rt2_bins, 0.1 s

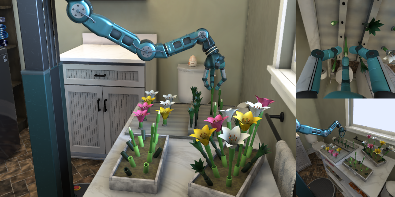R 684 55 155, 0 0 -100, -89 46 0, 22, tips 0 -19 152, 17 10 153, -17 10 153. Base. Camera 527 -1429 585, -10 94 -32, 99 10 0

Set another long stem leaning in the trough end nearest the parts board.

0 128 128 126 128 128 128 224 128 128 128 127 127 127 129 127 127 128 128 128
